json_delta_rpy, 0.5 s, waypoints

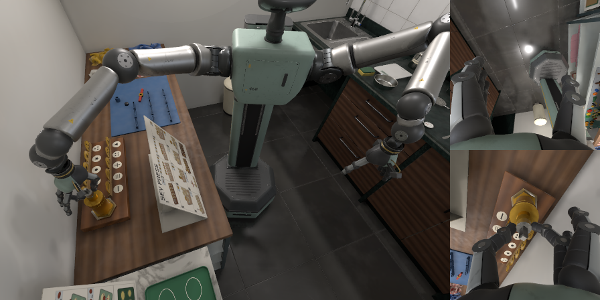R 540 -653 974, -1 0 -100, 76 -65 0, 23, tips 0 -23 145, 23 78 145, 0 17 146, -23 77 145. L 435 372 1015, 0 0 -100, 0 -100 0, 126, tips 0 76 145, 23 -74 147, 0 -74 147, -23 -74 147. Base. Camera 890 -183 1706, -61 2 -79, -2 100 4

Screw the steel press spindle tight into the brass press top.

{"right": {"position": {"x": 0.8, "y": 0.0, "z": 0.3}, "rotation": {"roll": 0.1, "pitch": -0.4, "yaw": 6.6}, "grip": 0.22, "thumb": {"thumb_x": 0.0, "thumb_y": -2.8, "thumb_z": 0.3}, "index": {"index_x": 0.0, "index_y": 2.0, "index_z": -1.0}, "middle": {"middle_x": 0.0, "middle_y": 3.3, "middle_z": 0.4}, "ring": {"ring_x": 0.0, "ring_y": 2.0, "ring_z": -1.0}}, "left": {"position": {"x": 0.1, "y": -0.1, "z": -0.1}, "rotation": {"roll": 0.1, "pitch": 0.0, "yaw": 0.0}}}
